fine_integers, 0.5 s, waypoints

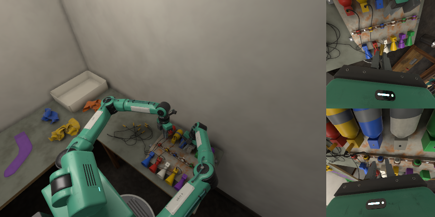R 661 -23 86, -48 22 -85, 14 -94 -32, 27. L 565 64 252, -14 -25 -96, -21 -94 28, 10. Base. Camera 154 -285 1145, 48 44 -76, 69 -73 1
66134,-2328,8586,-27603,-3132,6855,2658,56473,6420,25182,28439,-3367,-1659,953,0,0,0

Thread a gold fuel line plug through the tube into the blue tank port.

64319,-1078,5178,-27600,-3129,6861,2658,55795,-43,12553,28114,-3647,-2553,0,-2,20,3
